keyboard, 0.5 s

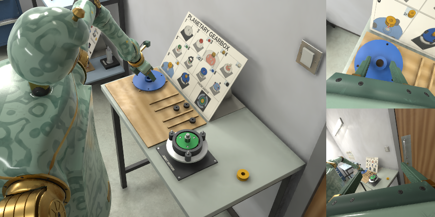R 139 549 267, 32 7 94, 94 6 -33, 110. L -60 1019 1300, 36 88 32, 64 1 -77, 54. Base. Camera 1867, 0 69 73, 100 0 0

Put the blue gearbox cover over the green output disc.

L> d1 f8 s1
